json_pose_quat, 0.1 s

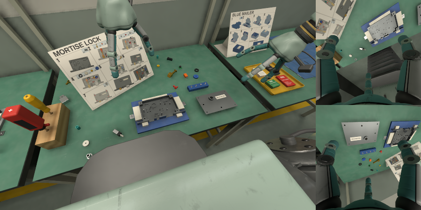R 355 -483 227, 22 35 -91, 45 79 41, 142, tips 0 -82 147, 71 41 147, -71 41 147. L 452 -29 316, 0 0 -100, 0 -100 0, 142, tips 0 82 147, 71 -41 147, -71 -41 147. Base. Camera 93 -24 543, 54 -17 -82, -29 -96 0
{"right": {"position": [0.355, -0.483, 0.227], "rotation": [0.060, 0.251, 0.945, 0.203], "gripper": 0.142, "thumb": [0.000, -0.082, 0.147], "index": [0.071, 0.041, 0.147], "middle": [-0.071, 0.041, 0.147]}, "left": {"position": [0.452, -0.029, 0.316], "rotation": [0.001, -1.000, -0.001, 0.001], "gripper": 0.142, "thumb": [0.000, 0.082, 0.147], "index": [0.071, -0.041, 0.147], "middle": [-0.071, -0.041, 0.147]}, "base": [0.000, 0.000, 0.000]}

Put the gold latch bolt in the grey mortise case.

{"right": {"position": [0.382, -0.463, 0.179], "rotation": [0.035, 0.273, 0.925, 0.263]}, "left": {"position": [0.452, -0.028, 0.316]}}
